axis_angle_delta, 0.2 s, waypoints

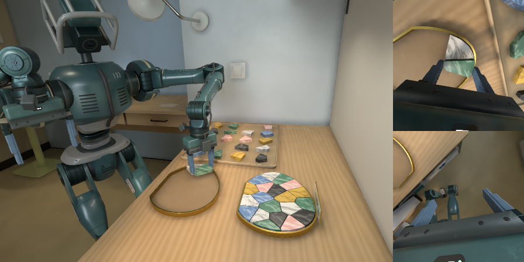R 340 -257 229, 0 0 -100, 0 -100 0, 110. L 447 159 34, 0 0 -100, 24 97 0, 69. Base. Camera 980 -355 444, -68 64 -35, 70 71 -7

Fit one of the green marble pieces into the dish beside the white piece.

right position: 0.0 0.0 0.0
left position: 0.0 0.0 -0.1; rotation: 0.04 0.08 1.00 0.4; gripper: 8.4
base: 0.0 0.0 0.0
